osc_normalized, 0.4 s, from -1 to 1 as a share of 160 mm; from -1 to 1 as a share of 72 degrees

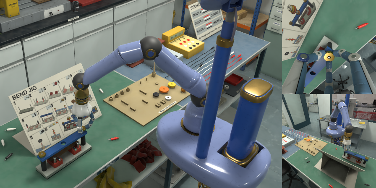R 445 371 124, 1 3 -100, -100 -9 -1, 25, tips 0 -20 146, 18 10 146, -18 11 147. Base. Camera -542 1180 1218, 51 -63 -58, -75 -66 5

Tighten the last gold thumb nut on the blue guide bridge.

[0.003, -0.002, 0.001, 0.003, 0.010, -0.236, 0.87, 0.000, 0.016, -0.005, -0.023, -0.012, -0.011, 0.025, -0.016, -0.011, 0.000, 0.000, 0.000]
